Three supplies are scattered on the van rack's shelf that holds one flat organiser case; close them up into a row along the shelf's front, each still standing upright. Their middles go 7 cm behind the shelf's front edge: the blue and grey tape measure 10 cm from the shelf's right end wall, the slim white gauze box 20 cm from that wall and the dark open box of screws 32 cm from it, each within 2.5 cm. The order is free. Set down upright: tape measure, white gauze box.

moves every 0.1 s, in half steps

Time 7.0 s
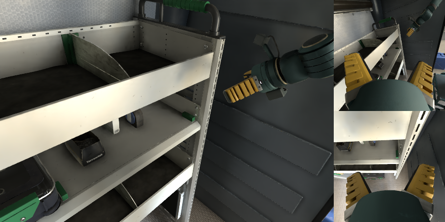C532 R548560378442563551562494578087e645481341 L467529268531507595585542469087e523482209

R459526481e460516534
R460526478502498502500e457514528
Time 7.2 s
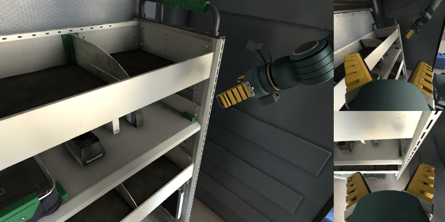C532 R544563376442563551562494578087e640483345 L467529268531507595585542469087e523482209

R462524478e456512522
R467522479502498500500e459512517
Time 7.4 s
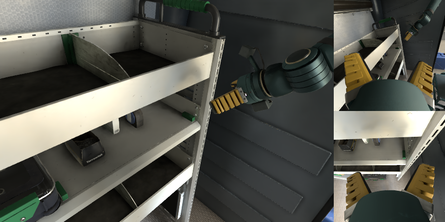C532 R539566373441562551562494579087e635484348 L467529268531507595585542469087e523482209

R471520480504498499500e462510513
R476518483e465508508
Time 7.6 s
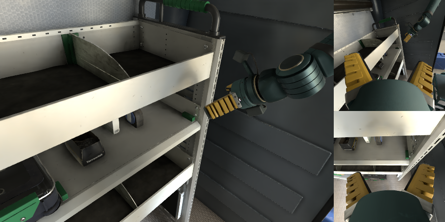C532 R537568372441562551561493579087e631485349 L467530268531507595585542469087e523482209

R482512486502498500500e475504506
R490506492e484502504
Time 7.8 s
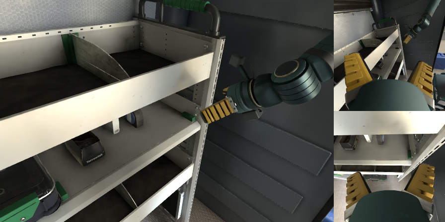C532 R534569370440561552560492579087e628486350 L467529268531507595585542469087e523482209

R497504497e492502502
hold
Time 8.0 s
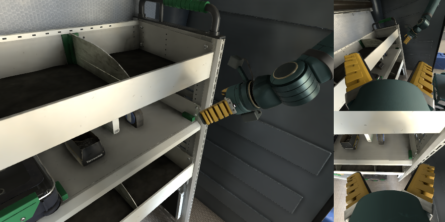C532 R534570369440561552560492579087e627486350 L467529268531507595585542469087e523481209

hold
hold
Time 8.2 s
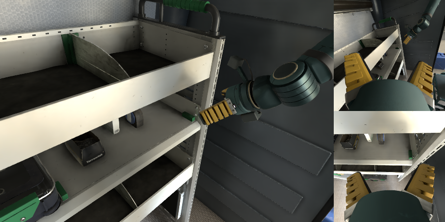C532 R533570369440561552560492579087e627486350 L467530268531507595585542469087e523481208

R485516499500500502463
R469536499503502505500
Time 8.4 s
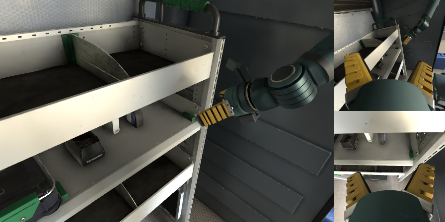C532 R531572369440561552561492579087e626487351 L468529268531507595585542469087e523481208

R452556498505506513500
R442568497507510521500
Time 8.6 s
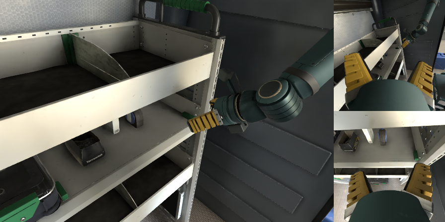C532 R526579369438556555563494577072e620494357 L467529268531507595585542469087e523481209

R438572498507512523500
R436572500507512523500
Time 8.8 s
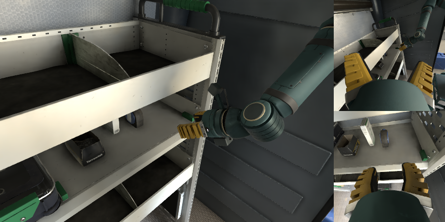C532 R519587369436549559567497574052e611505364 L467529268531507595585542469087e523481209

R437570510506508517500
R437568520504504509500
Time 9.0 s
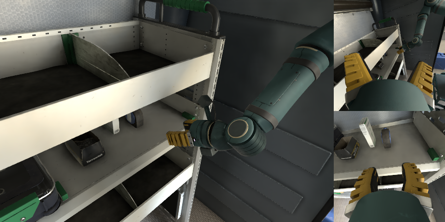C532 R512594370435545562569500572052e603515368 L467529268531507595585542469087e523481209

R435556539
R436542553
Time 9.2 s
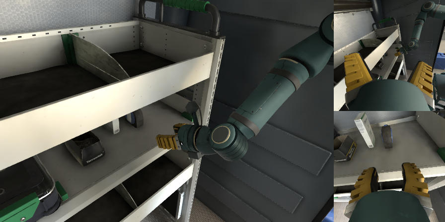C532 R505600375435544563569500572052e597523370 L467529268531507595585542469087e523481209

R432524562
R434512564
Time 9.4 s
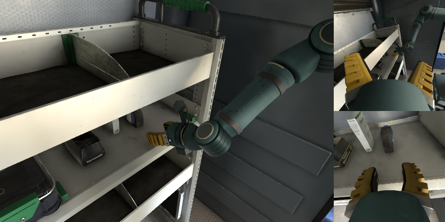C532 R497602382435544563569500572052e594528370 L467529268531507595585542469087e523481208

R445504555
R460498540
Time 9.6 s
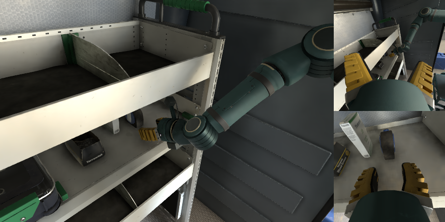C532 R492603387435544562569500572052e591531370 L467530268531507595585542469087e523481208

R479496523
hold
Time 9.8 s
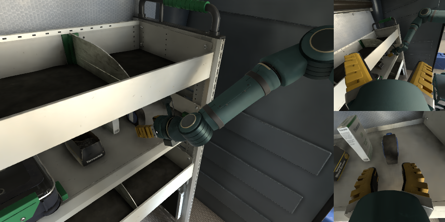C532 R490603389435544562569500572052e590532369 L467529268531507595585542469087e523481209

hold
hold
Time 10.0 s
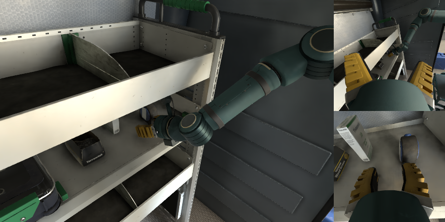C532 R490603389435544562569500572052e590532370 L467529268531507595585542469087e523481209

hold
R513500503500504500500
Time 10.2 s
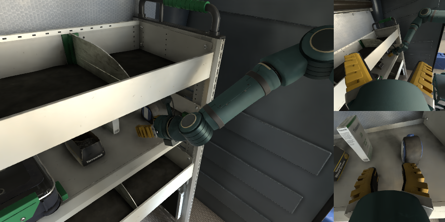C532 R491603389435544562569500572052e590532370 L467529268531507595585542469087e523481209

R528500506500506500500
R543500509500512500500
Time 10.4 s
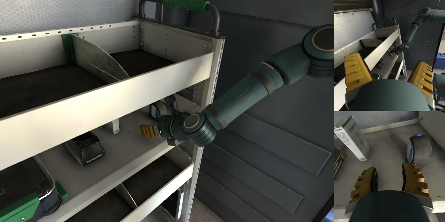C532 R495603390437544564572500570052e591531370 L467529268531507595585542469087e523481209

R550500513500516500500
R534500523500512500500
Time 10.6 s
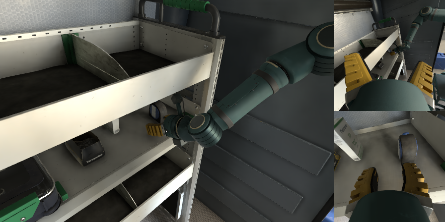C532 R500603392441544568576500566052e594530371 L467529268531507595585542469087e523481209

R514502528500508500500
R502500520500506500500
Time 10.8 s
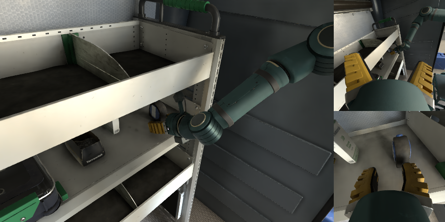C532 R501603395443544569577500564052e595530371 L467529268531507595585542469087e523481208

hold
hold
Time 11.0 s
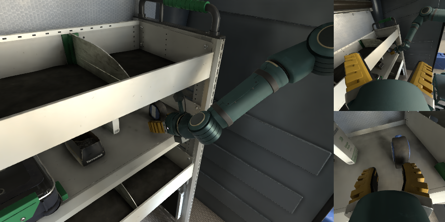C532 R501602395443544570578500563052e595530371 L467529268531507595585542469087e523481209

hold
R517504504500498500500
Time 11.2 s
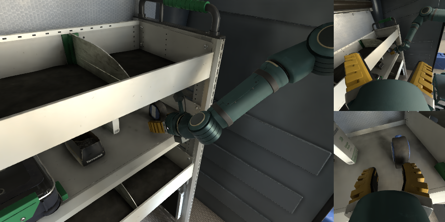C532 R501603395443544570577500563052e595530371 L467529268531507595585542469087e523481209

R533504511
R536504523500496500500
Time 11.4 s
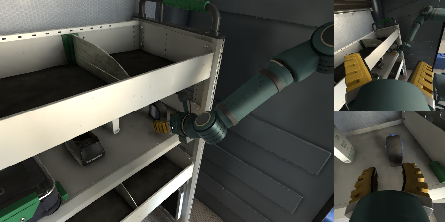C532 R505603396442544569577500564052e597529373 L467529268531507595585542469087e523481209

R522504532500496500500
R494504538500496500500
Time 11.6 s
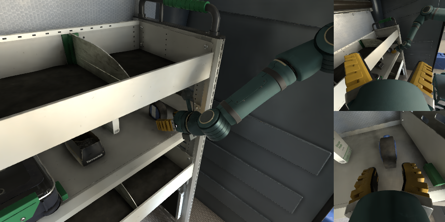C532 R507603399442544568576500565052e600529374 L467529268531507595585542469087e523481208

R471500543
R464500541
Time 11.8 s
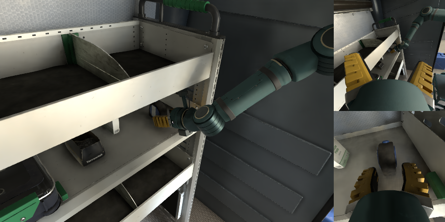C532 R503604405441544568575500566052e599531374 L467529268531507595585542469087e523481208

R469500536
R477498526
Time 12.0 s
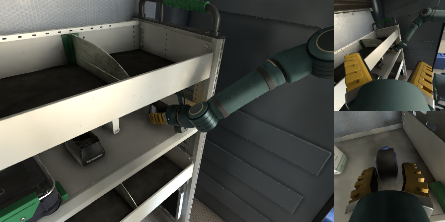C532 R500604409441544568575500566052e597532374 L467529268531507595585542469087e523481209

R483498516
R492500508
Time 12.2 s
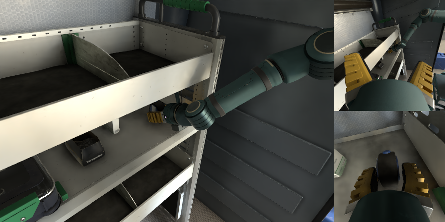C532 R498603410441544568575500566052e596533373 L467529268531507595585542469087e523481209

hold
hold
R502500500500500500465
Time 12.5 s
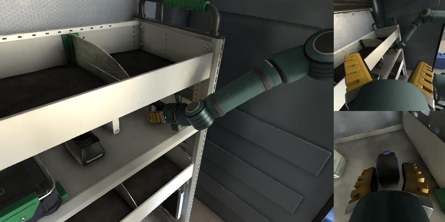C532 R498604410441544568575500566052e596534373 L467529268531507595585542469087e523481209

hold
hold
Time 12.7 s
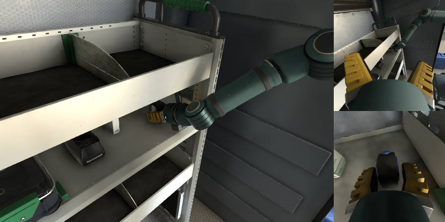C532 R498604410441544568575500566048e596534373 L467529268531507595585542469087e523481209

hold
hold
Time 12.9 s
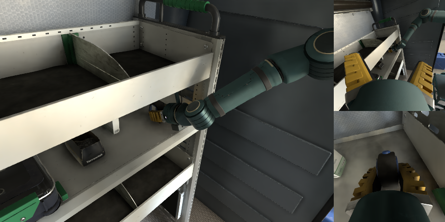C532 R498603410441544568575500566030e596534373 L467529268531507595585542469087e523481209

hold
R498500500
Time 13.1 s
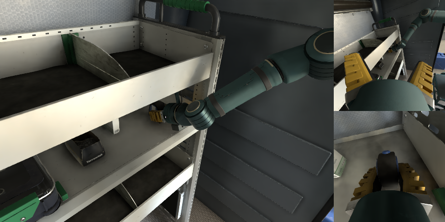C532 R498603410441544568575500566030e596533373 L467529268531507595585542469087e523481209

R498494500
R498488500
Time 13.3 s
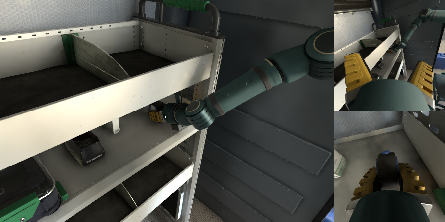C532 R498603410441544568575500566030e596533373 L467530268531507595585542469087e523481209

R500488500
R500492500500500500490
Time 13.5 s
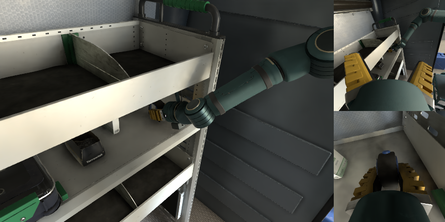C532 R498602410441544568575500566030e596532373 L467529268531507595585542469087e523481209

hold
R500498500
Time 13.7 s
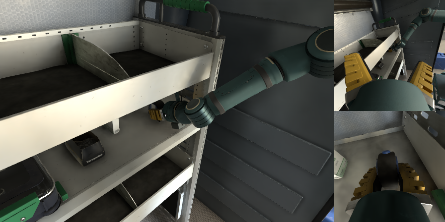C532 R498602410441544568575500566030e596532373 L467529268531507595585542469087e523481209

hold
hold
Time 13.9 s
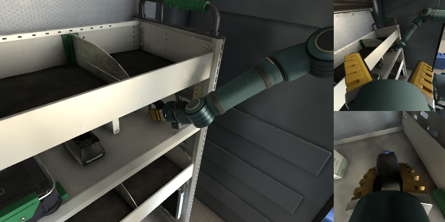C532 R498602410441544568575500566029e596532373 L467529268531507595585542469087e523481209

hold
hold
R511498487500498500500
